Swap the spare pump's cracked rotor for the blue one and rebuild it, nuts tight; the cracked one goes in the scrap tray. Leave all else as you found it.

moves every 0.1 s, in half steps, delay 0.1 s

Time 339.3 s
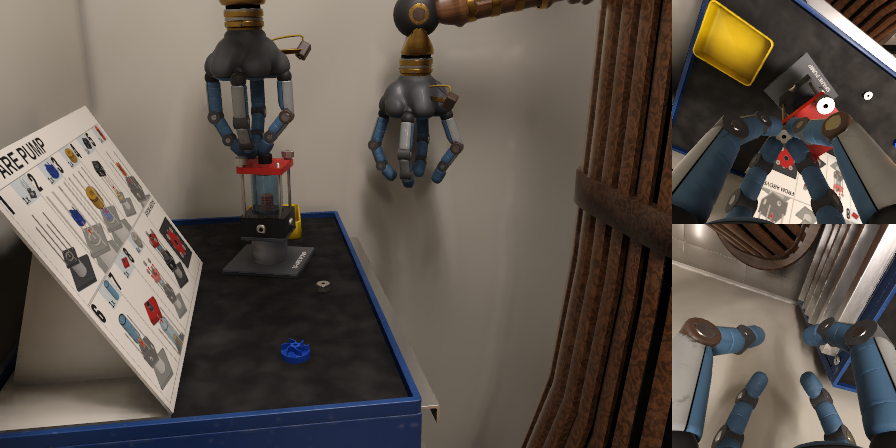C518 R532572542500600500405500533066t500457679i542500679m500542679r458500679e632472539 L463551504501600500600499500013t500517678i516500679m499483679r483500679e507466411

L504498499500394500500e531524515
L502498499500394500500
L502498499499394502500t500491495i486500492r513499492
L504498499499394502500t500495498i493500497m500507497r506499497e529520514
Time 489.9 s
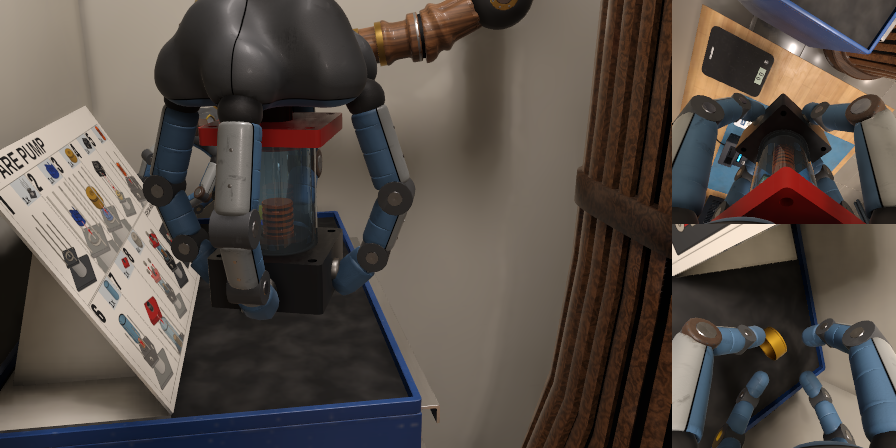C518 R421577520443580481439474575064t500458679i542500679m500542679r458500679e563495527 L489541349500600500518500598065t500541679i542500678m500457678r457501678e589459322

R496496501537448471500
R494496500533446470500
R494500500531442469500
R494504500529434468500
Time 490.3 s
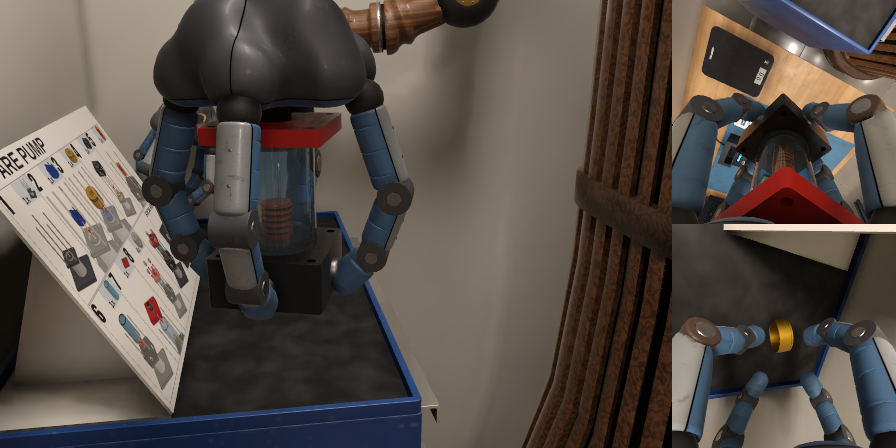C518 R421577521466594489412473538066t500457679i542500679m500543679r458500679e547493522 L488541349500600500518500598065t500541679i542500678m500457678r457501678e589459322

R494510498525430467500
R495512497521428468500
R496512499514436473500
R498506499507464483500
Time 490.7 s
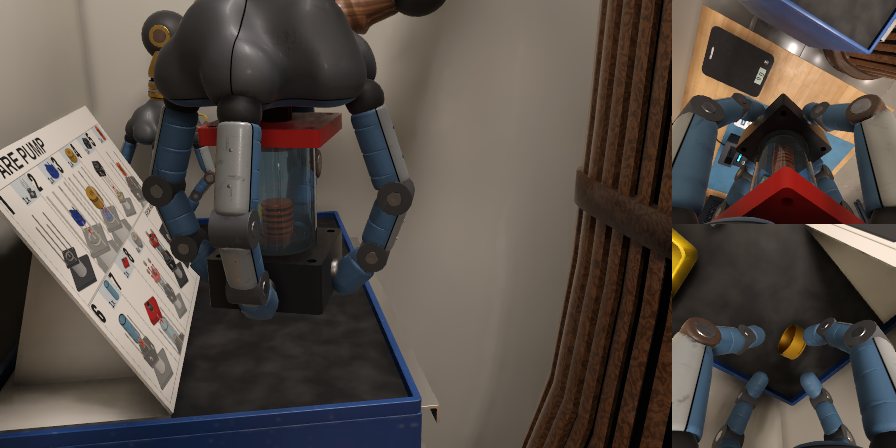C518 R420579521492600498401492485066t500457679i542500679m500543679r458500679e528488518 L488541349500600500518500598065t500541679i542500678m500457678r457501678e589459322

R502500501
hold
hold
hold
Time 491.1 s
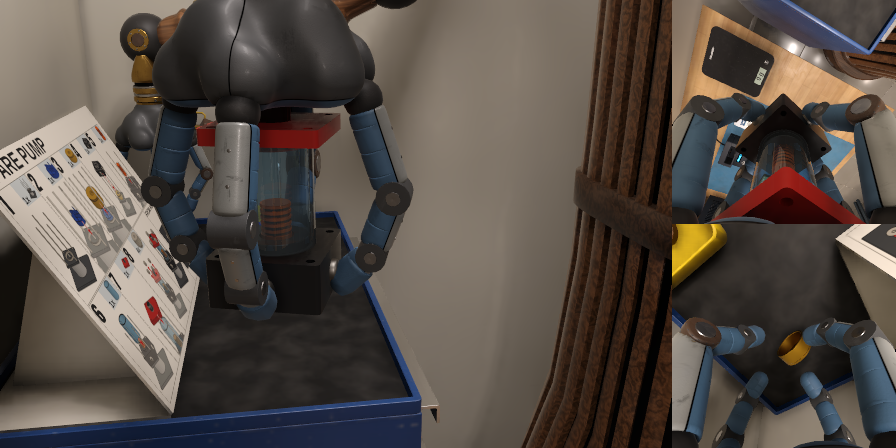C518 R420580521500600500405500469066t500457679i542500679m500543679r458500679e522486517 L488541349500600500518500598065t500541679i542500678m500457678r457501678e589459322

hold
R500502500
hold
hold
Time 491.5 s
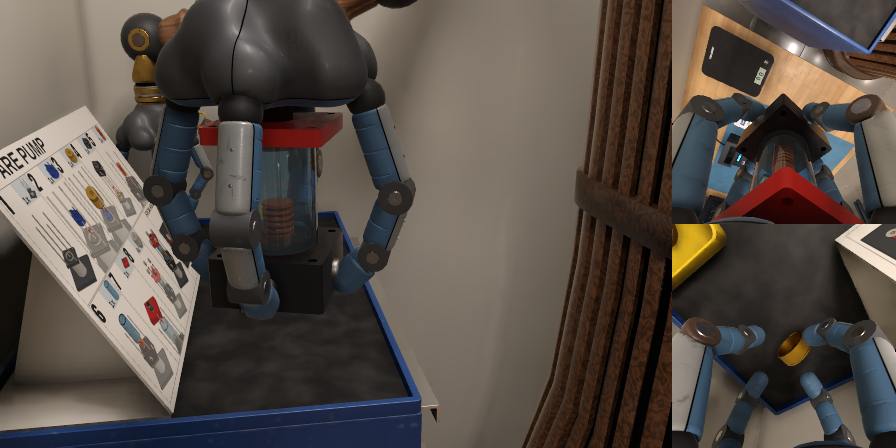C518 R420580521500600500405500470066t500457679i542500679m500543679r458500679e522485517 L489541349500600500518500598065t500541679i542500678m500457678r457501678e589459322

hold
R508514500
R511530497500502500500
R513530499
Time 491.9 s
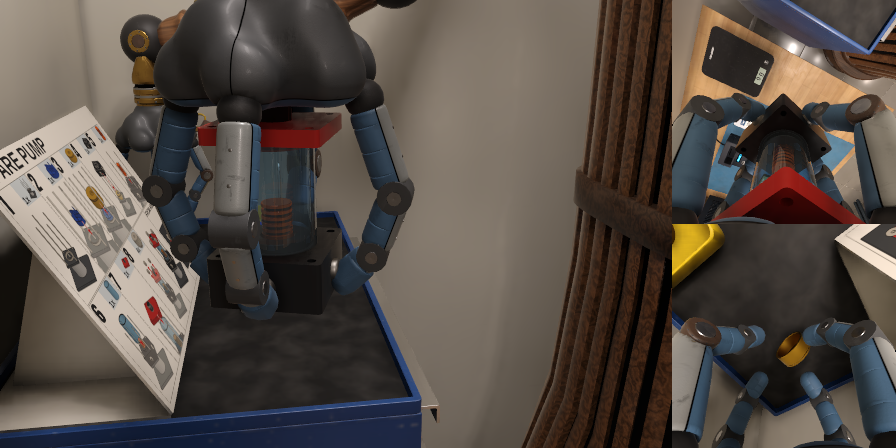C518 R420581520500600500405500470066t500457679i542500679m500543679r458500679e522486517 L488541349500600500518500598065t500541679i542500678m500457678r457501678e589459322

R512518503
R513506506
R515496506
R517492507
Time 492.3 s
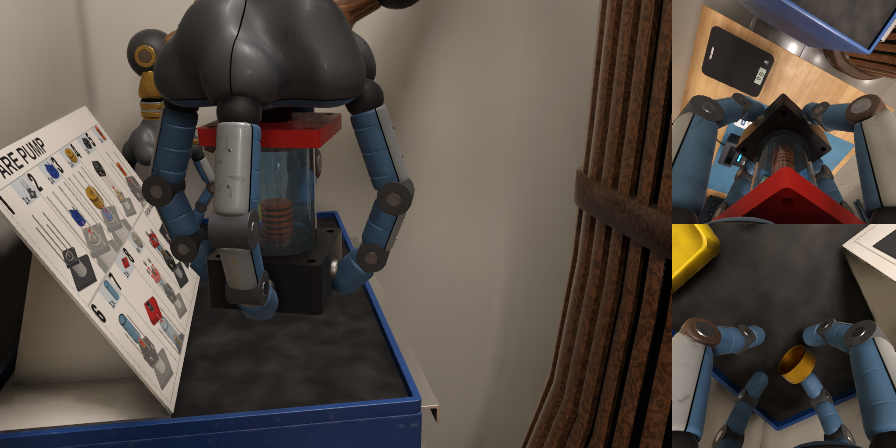C518 R423586520500600500404500470066t500457679i542500679m500543679r458500679e524486518 L488541349500600500518500598065t500541679i542500678m500457678r457501678e589459322

R515492506
R515494506
R515494506
R515496506
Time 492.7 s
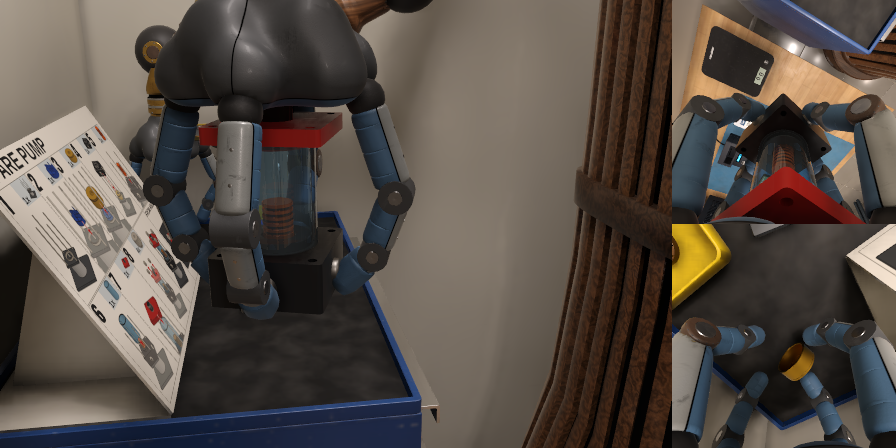C518 R425584521500600500404500470066t500457679i542500679m500543679r458500679e527487518 L489541349500600500518500598065t500541679i542500678m500457678r457501678e589459322

R513496506
R515498506
R515498506
R511498505
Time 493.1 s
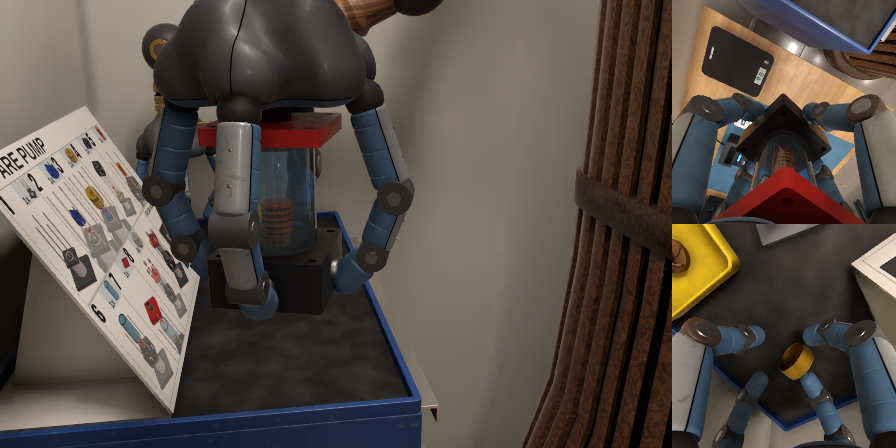C518 R428584522500600500404500470066t500457679i542500679m500543679r458500679e530489519 L488541349500600500518500598065t500541679i542500678m500457678r457501678e589459322

hold
hold
hold
R500488506
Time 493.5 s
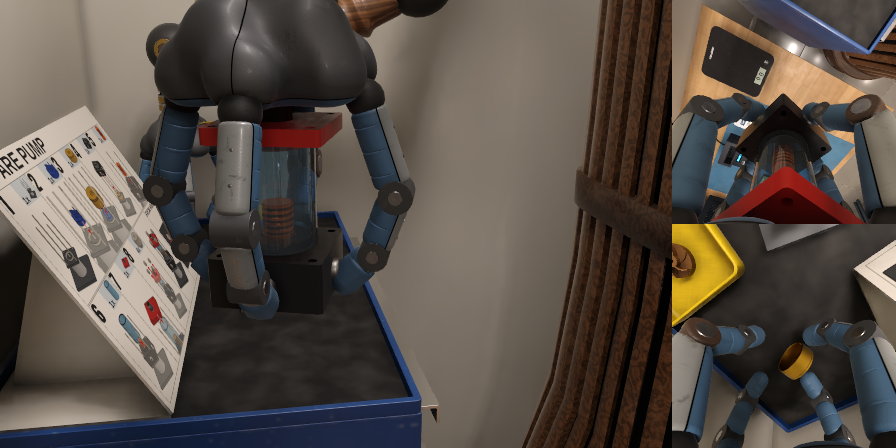C518 R429584522500600500404500470066t500457679i542500679m500543679r458500679e531489519 L489541349500600500518500598065t500541679i542500678m500457678r457501678e589459322

R504478509
R517482513499494502500
R529492514500490500500
R529500514500490500500
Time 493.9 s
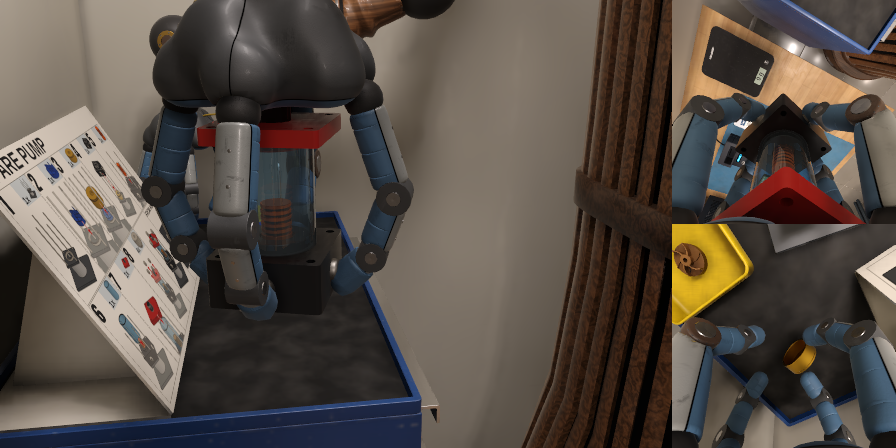C518 R431581524500600500405500468066t500457679i542500679m500543679r458500679e533490520 L488541349500600500518500598065t500541679i542500678m500457678r457501678e589459322

R522502510500492500500
R512508507
R503508503
R507506504
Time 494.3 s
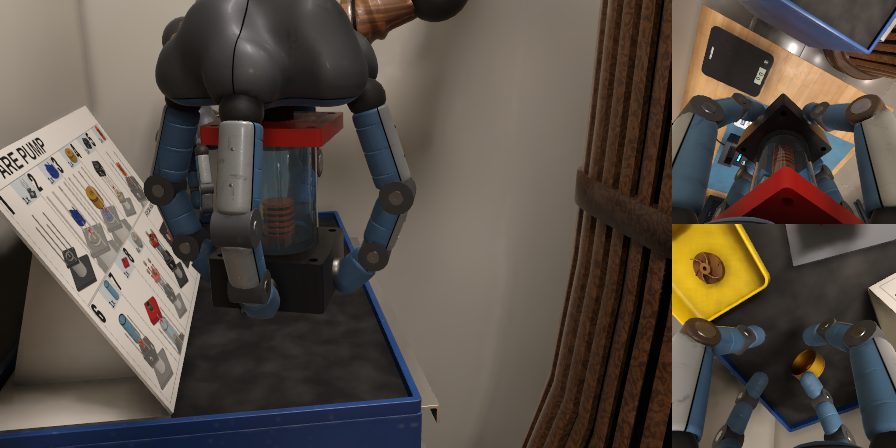C518 R435581525500600500407500463065t500457679i542500679m500542679r458500679e538491521 L489541349500600500518500598065t500541679i542500678m500457678r457501678e589459322

R516506509
R522506510
R524506511m500503501
R520506510
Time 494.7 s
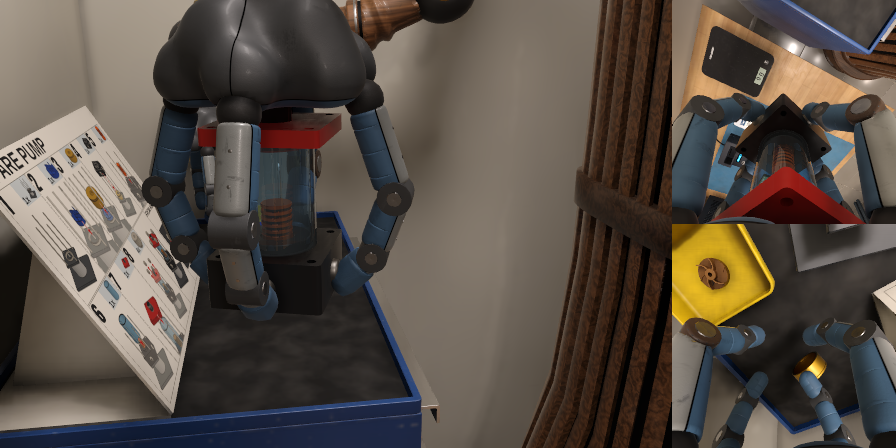C518 R438582526499600500407499463063t500457679i542500679m500540678r458500679e540492521 L488541349500600500518500598065t500541679i542500678m500457678r457501678e589459322

R518506509m499504502
R518508509m499504502
R518508509
R516506509 Lt499474488i466501483r535502483
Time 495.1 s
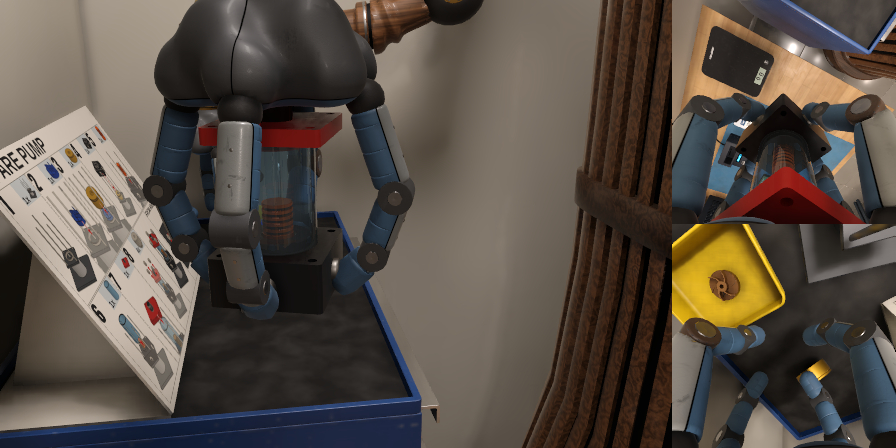C518 R441583528500600500407500463066t500457679i542500679m500543679r458500679e544492522 L488541349500600500518500598065t500541679i542500678m500457678r457501678e589459322

R518502509m500501500
R520496510m500499499
R520492510 Lt499473487i466502483
R512492507
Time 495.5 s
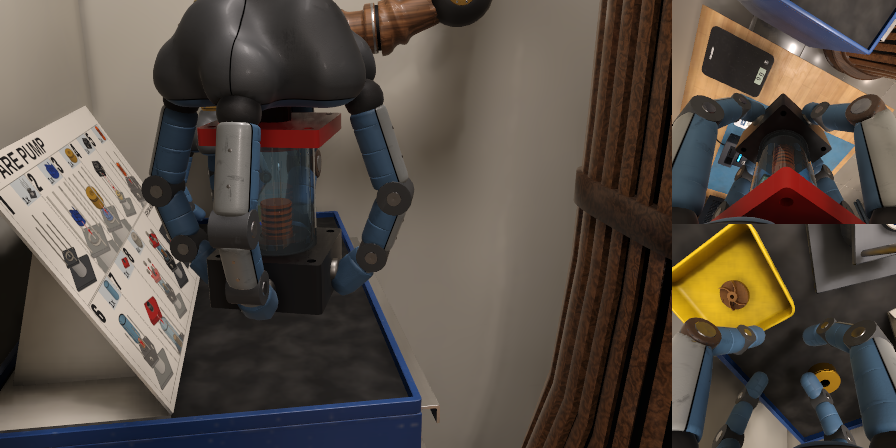C518 R445584529500600500407500463067t500457679i542500679m500544679r458500679e547493523 L488541349500600500518500598065t500541679i542500678m500457678r457501678e589459322

hold
R501500502 Lt499474488
hold
R498500499
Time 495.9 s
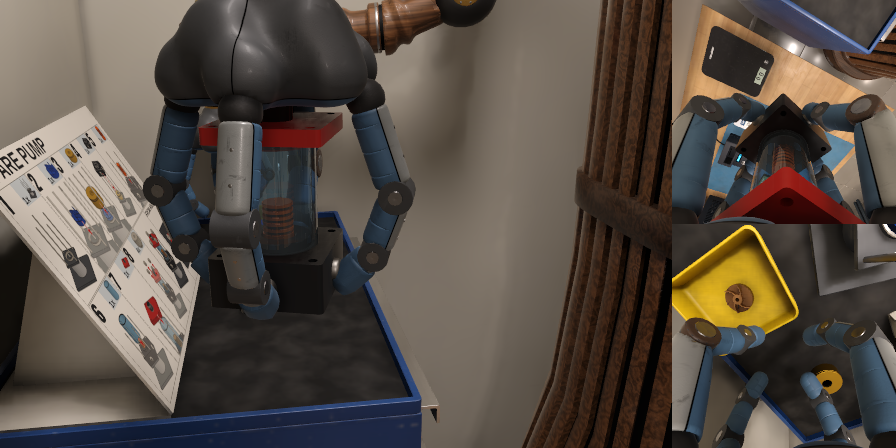C518 R446583530500600500407500463066t500457679i542500679m500543679r458500679e549493523 L489541349500600500518500598065t500541679i542500678m500457678r457501678e589459322

R475504491
R451506483
R429508473
R421510469
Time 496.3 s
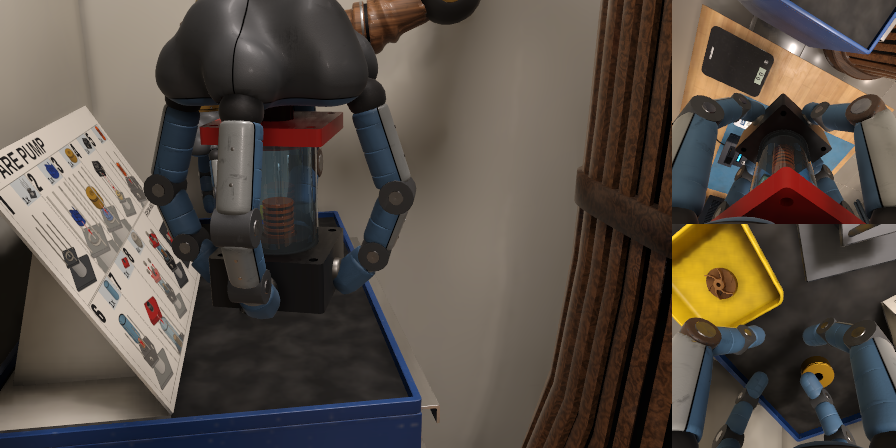C518 R438584527500600500407500463066t500457679i542500679m500543679r458500679e542492522 L489541349500600500518500598065t500541679i542500678m500457678r457501678e589459322

R429508473
R446506479
R472500490
hold
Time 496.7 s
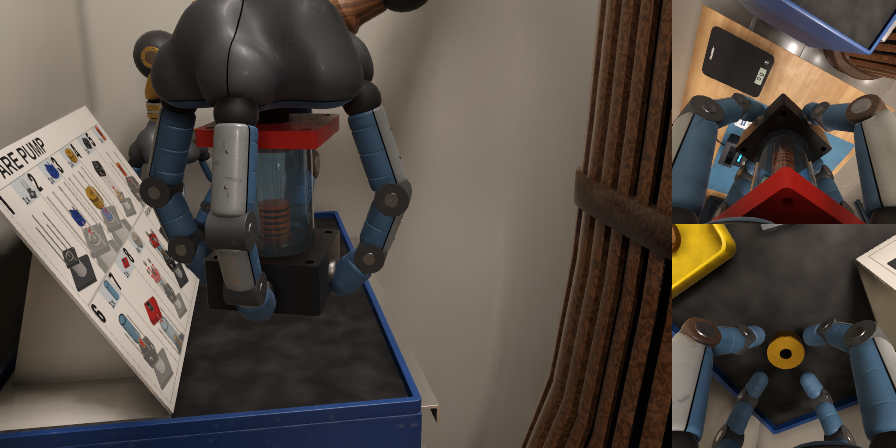C518 R423586521501600500407501463066t500457679i542500679m500543679r458500679e525487518 L488541349500600500518500598065t500541679i542500678m500457678r457501678e589459322

hold
R503498503
R501502502
R499514502
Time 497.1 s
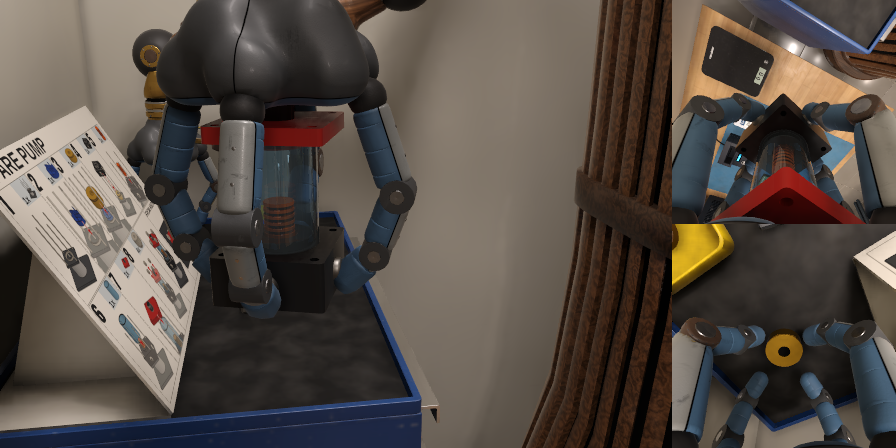C518 R424586521500600500407500463066t500457679i542500679m500543679r458500679e524487518 L489541349500600500518500598065t500541679i542500678m500457678r457501678e589459322

R499526502
R501528502
R503524503t500503500i496500500m500497500r503500500
R505512503t500505500i494500500m500495500r505500500
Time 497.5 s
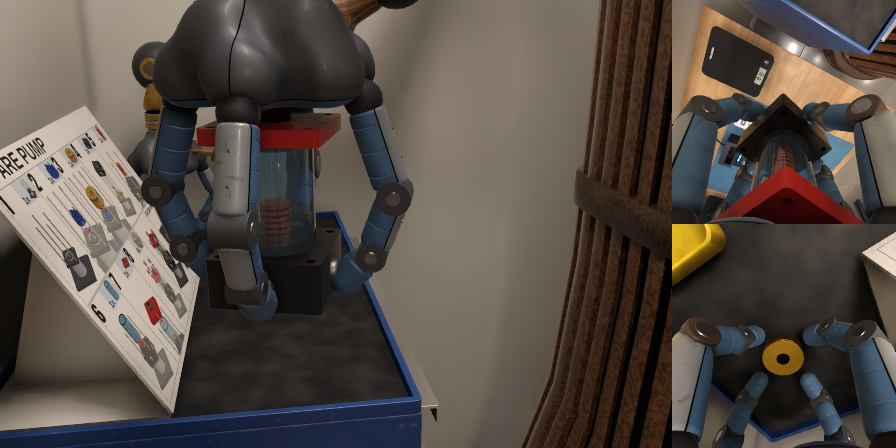C518 R423592521500600500407500463066t500457679i542500679m500543679r458500679e522486518 L488541349500600500518500598065t500541679i542500678m500457678r457501678e589459322

Rt500505500r505500500
Rt500505500i494500500m500495500r505500500
Rt500505500i494500500m500495500r505500500
Rt500505500i494500500m500495500r505500500
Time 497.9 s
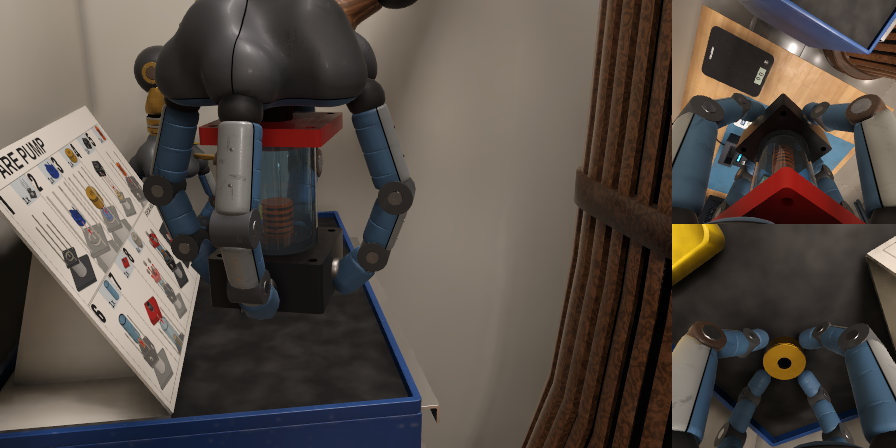C518 R424593521500600500407500463054t500464679i536500679m500538679r463500679e522486518 L489541349500600500518500598065t500541679i542500678m500457678r457501678e589459322

Rt500505500i494500500m500495500r506500500
R501500502t500505500i494500500m500495500r506500500
Rt500502500i499500499m500495500r501500500
Rt500503498i494500497m500496498r505500497
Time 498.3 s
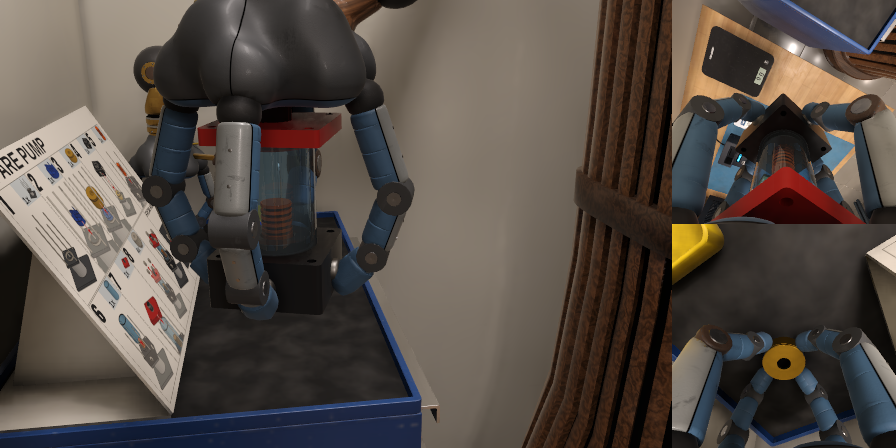C518 R423592521500600500407500463045t500468680i531500680m500533680r467500680e522486518 L488541349500600500518500598065t500541679i542500678m500457678r457501678e589459322

Rt500507496i487500494m500489495r512500494
Rt500512494i481500491m500484491r519500491
Rt500512495i480500491m500482492r519500492
Rt500512495m501483492
hold
Lt499473487
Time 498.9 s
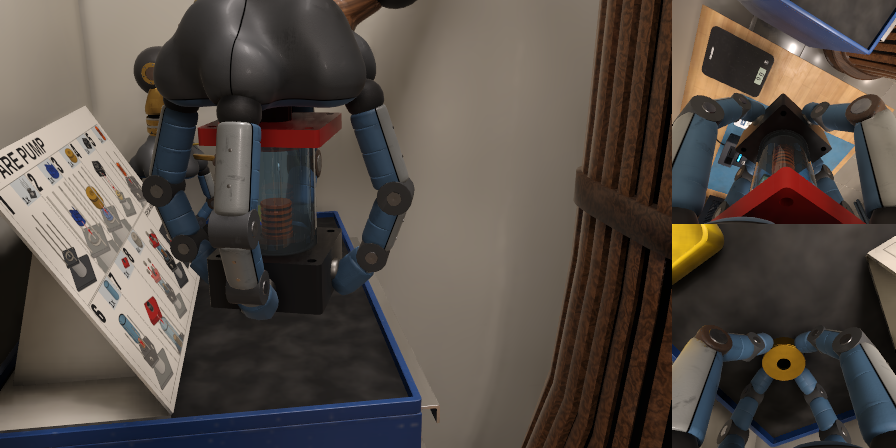C518 R424593521500600500407500463042t500470678i530500679m500532678r468500679e522486518 L488541349500600500518500598065t500541679i542500678m500457678r457501678e589459322

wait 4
R503496503
hold
R501498502
hold
hold
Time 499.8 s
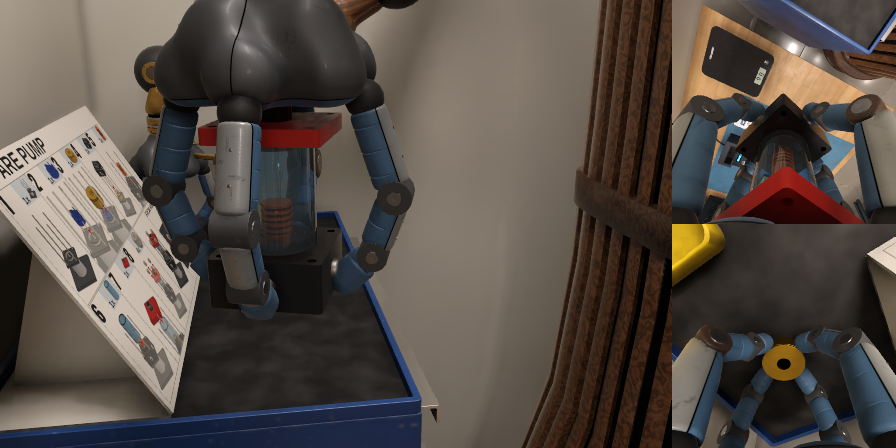C518 R424593521500600500407500463042t500470678i530500679m500532678r468500679e522486518 L488541349500600500518500598065t500541679i542500678m500456678r457501678e589459322

R503468503
R507436504500498500500
R526414503500488500500
R549402503500480500500
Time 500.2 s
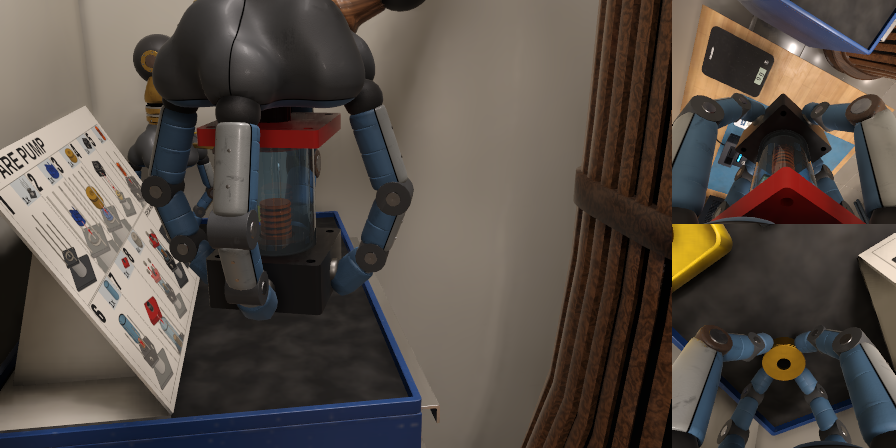C518 R424586521500600500407500463042t500470678i530500679m500532678r468500679e525487518 L488541349500600500518500598065t500541679i542500678m500456678r457501678e589459322

R569394504498472499500
R584392504498464499500 Lt499474488
R591392502501460498500
R594392496501460498500
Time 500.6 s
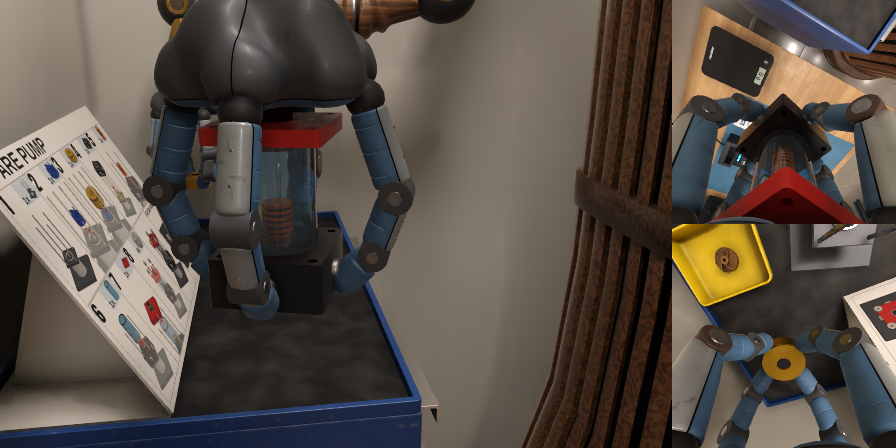C518 R437563521499600500417499445042t500470678i530500679m500532678r468500679e543492521 L489541349500600500518500598065t500541679i542500678m500457678r457501678e589459322

R595406472499456498500 Lt499473487
R594428436499454496500
R584456411501456496500
R571482399501462498500 Lt499474488
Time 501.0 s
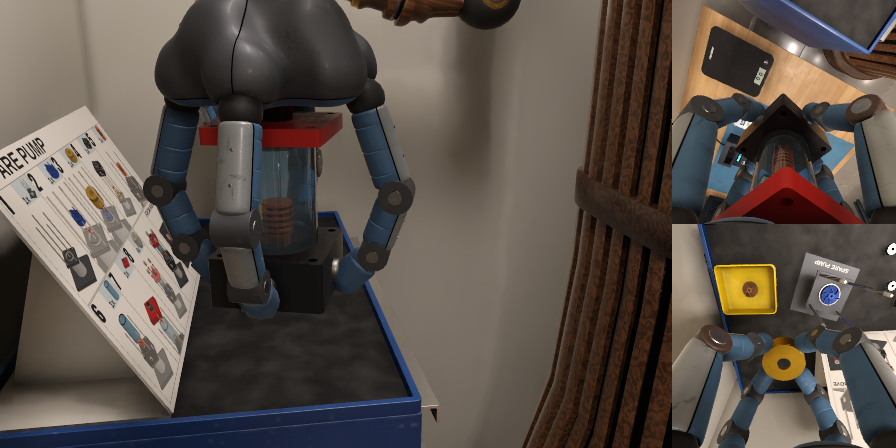C518 R458543514499600500439499421042t500470678i530500679m500532678r468500679e560495524 L489541349500600500518500598065t500541679i542500678m500456678r457501678e589459322

R549504418499472498500
R528518451499484498500
R513518481499492498500 Lt499473487
R505508495
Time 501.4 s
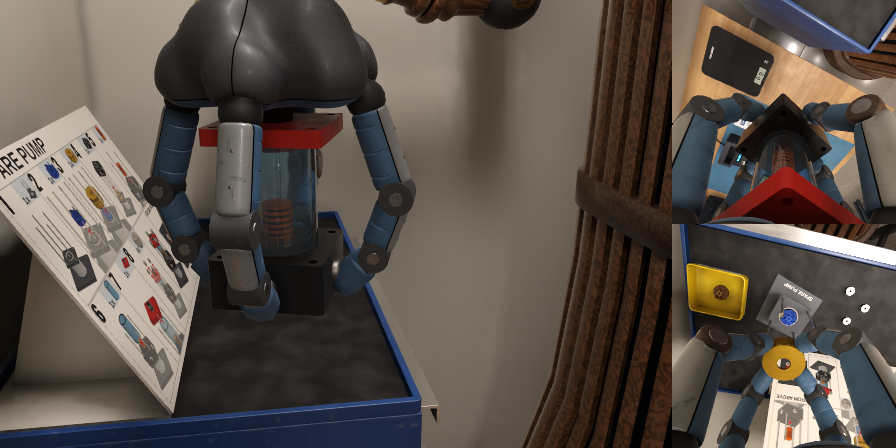C518 R468543496499600501457500410042t500470678i530500679m500532678r468500679e567495525 L489541349500600500518500598065t500541679i542500678m500457678r457501678e588459322

Rm499483492r519499491
R504498501 Lt499474488r535501483
hold
hold
